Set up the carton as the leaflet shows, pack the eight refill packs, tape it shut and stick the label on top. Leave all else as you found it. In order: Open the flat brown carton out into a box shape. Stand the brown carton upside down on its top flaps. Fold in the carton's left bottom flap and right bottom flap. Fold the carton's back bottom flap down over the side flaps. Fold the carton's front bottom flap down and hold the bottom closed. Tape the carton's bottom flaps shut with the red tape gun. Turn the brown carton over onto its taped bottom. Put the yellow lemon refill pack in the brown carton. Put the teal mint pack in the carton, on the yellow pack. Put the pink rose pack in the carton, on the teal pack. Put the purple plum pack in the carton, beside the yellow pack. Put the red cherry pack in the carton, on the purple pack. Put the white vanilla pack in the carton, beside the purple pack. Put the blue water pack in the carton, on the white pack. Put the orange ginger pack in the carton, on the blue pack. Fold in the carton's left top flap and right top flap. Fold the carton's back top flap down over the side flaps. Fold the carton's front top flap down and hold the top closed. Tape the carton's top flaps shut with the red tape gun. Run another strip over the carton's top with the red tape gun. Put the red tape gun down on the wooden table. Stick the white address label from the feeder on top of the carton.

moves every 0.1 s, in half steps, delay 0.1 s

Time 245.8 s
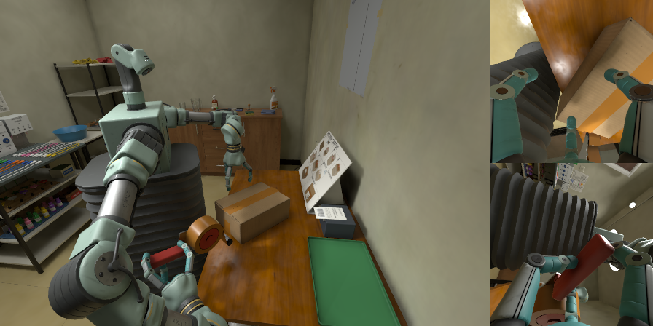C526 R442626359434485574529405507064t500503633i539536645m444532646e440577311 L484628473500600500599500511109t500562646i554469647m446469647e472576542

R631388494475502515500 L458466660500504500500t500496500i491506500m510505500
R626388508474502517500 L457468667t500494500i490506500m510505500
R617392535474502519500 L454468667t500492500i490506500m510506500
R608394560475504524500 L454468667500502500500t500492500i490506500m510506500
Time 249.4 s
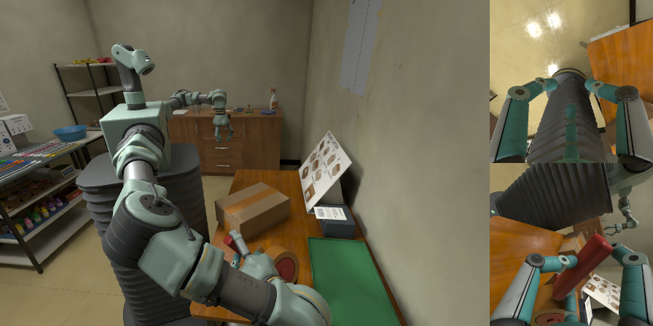C526 R491615349452535580557443559063t500502634i538535647m444531647e459561316 L462613561500600500600500507049t500533646i528484647m472484647e400559594

R457560517466486455500i504486499m501500499
R460564517461488453500i503486498m502499499
R463564520457490458500i503486498
R467566521455492458500i499484499m501492500
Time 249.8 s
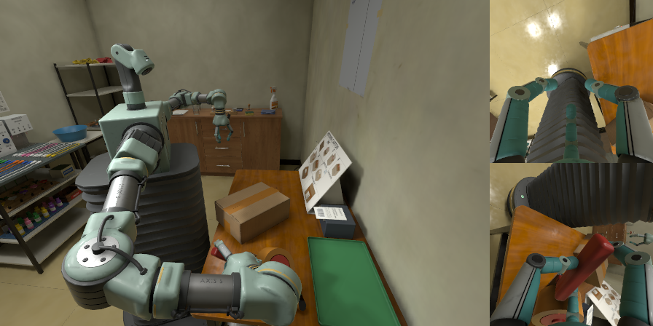C526 R484626351458560568538444574066t500504632i541535646m446537646e442576311 L462612561500600500600500507049t500533646i528484647m472484647e400559594

R470568524455496458500i496482499m500486500
R471574525453498456500i493480499m501484501
R474578528452500458500
R477584528450502459500
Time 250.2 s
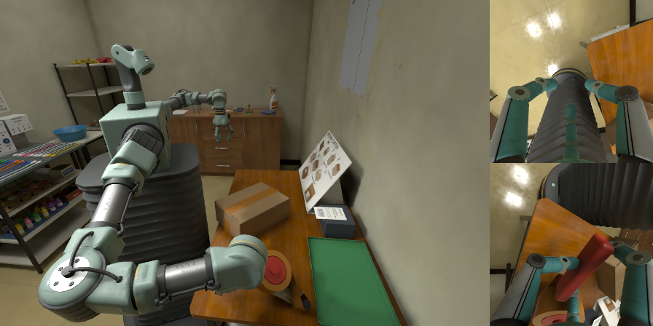C526 R480639354472583548524458588066t500504632i540535645m446537645e429587312 L462613561500600500600500507049t500533646i528484647m472484647e400559594

R481586529450506462500
R487586529452508464500
R491578527458508469500e478532512
R494564524464508474500
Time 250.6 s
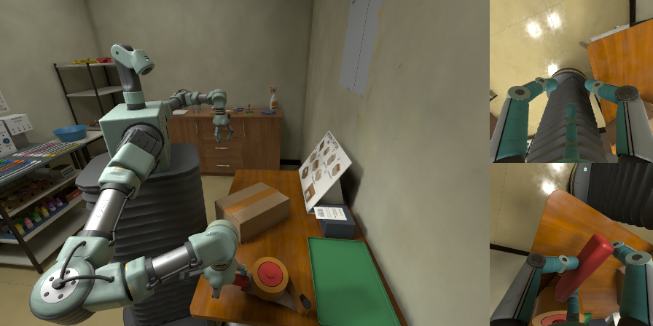C526 R478653358492597522520480596065t500504632i540534645m446536645e419595314 L462613561500600500600500507049t500533646i528484647m472484647e400559594

R496540516477506484500
R497520509
hold
hold
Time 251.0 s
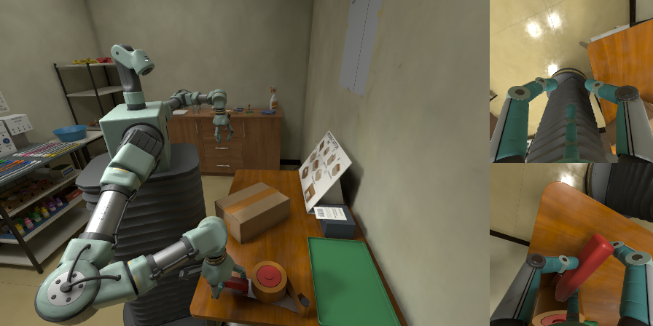C526 R478661360502600509521491597065t500504632i540534645m446536645e419598315 L462613561500600500600500507049t500533646i528484647m472484647e400559594

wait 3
R499496499
hold
hold
Rt500498502i502501500m494503500
R499496499t500486504i504502500m493504500
Rt500489500i505503500m492504499
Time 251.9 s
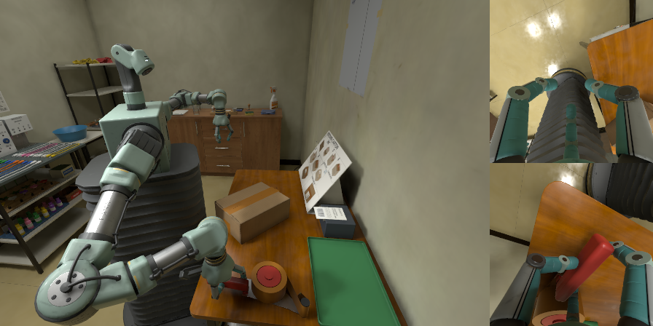C526 R478661360502600509521491597066t500502634i540535645m444538646e418598315 L462613561500600500600500507049t500533646i528484647m472484647e400559594

Rt500489500i504502500m493503499
Rt500482506i502496501m498499501
R499500499t500475510i502493501m501496501
Rt500475510i502493501
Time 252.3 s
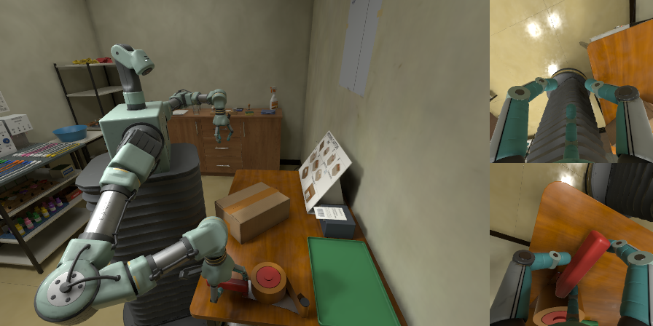C526 R478660360502600509521491597081t500487636i545536646m437541645e418598315 L462613561500600500600500507049t500533646i528484647m472484647e400559594

Ri502492501m502497501
Ri502490500
Ri501490500
Ri499494500m500499500
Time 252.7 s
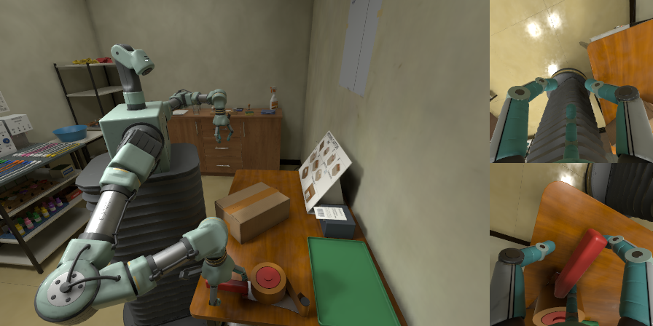C526 R478661360502600509521490597092t500463646i547526647m439537646e418598315 L462613561500600500600500507049t500533646i528484647m472484647e400559594

Ri498500500
Ri496507500
Ri497510499
Ri500505500
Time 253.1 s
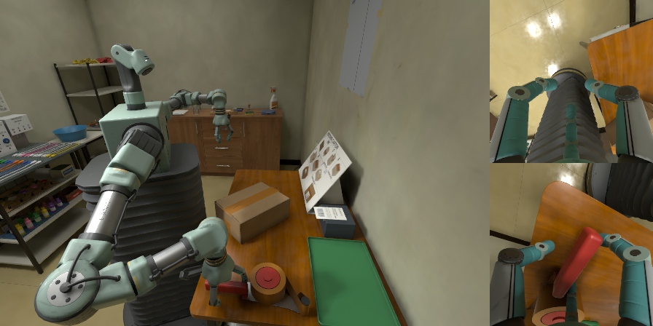C526 R478661360502600509521490597090t500462646i546524647m439536646e418598315 L462613561500600500600500507049t500533646i528484647m472484647e400559594

R497498500501500501500t500500501i502500500
R497496500503502503500i503498500
R496496502504504504500
Ri501499500
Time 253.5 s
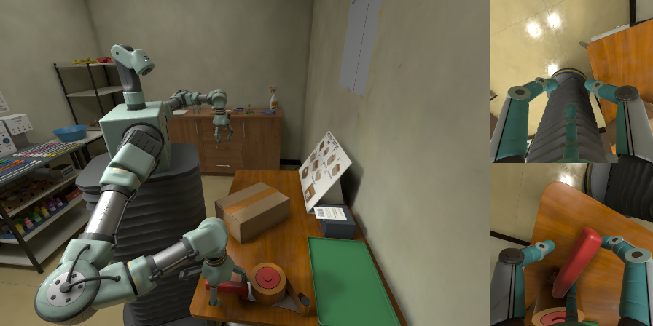C526 R478661360501599510522490597092t500462647i546528646m439536646e418598315 L462613561500600500600500507049t500533646i528484647m472484647e400559594

R496498502504504504500
hold
hold
hold
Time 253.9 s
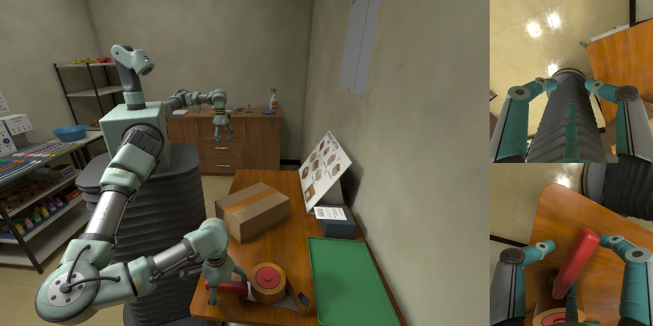C526 R477660360499599512524488596092t500462647i547527646m439536646e418599316 L462613561500600500600500507049t500533646i528484647m472484647e400559594

R499498499
hold
hold
Rt500506500i497498500m504497500
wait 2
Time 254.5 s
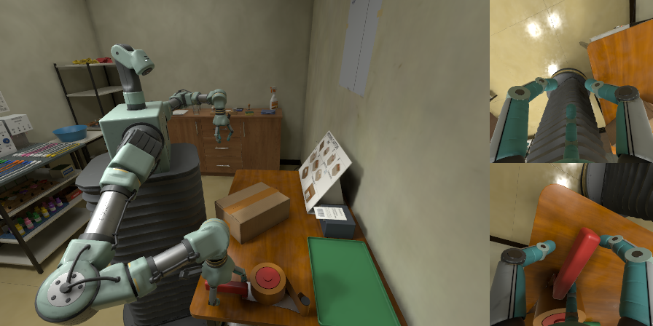C526 R477660360499599512524488596086t500467647i545526646m442534646e418599316 L462613561500600500600500507049t500533646i528484647m472484647e400559594

hold
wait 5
Rt500510502i498499500m502499500
Rt500519496
Rt500526488m502499500
